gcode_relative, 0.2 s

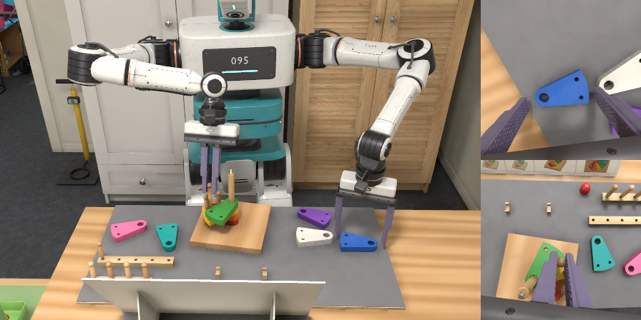R 427 -103 973, 32 -9 -94, -26 -97 1, 12. L 498 279 857, 0 0 -100, -40 -92 0, 108. Base. Camera 1426 -102 1681, -84 7 -53, 9 100 -1

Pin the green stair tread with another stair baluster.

T1 G91 G1 X3.1 Y-1.0 Z-3.1 A0.3 B0.9 C0.0 S0.0
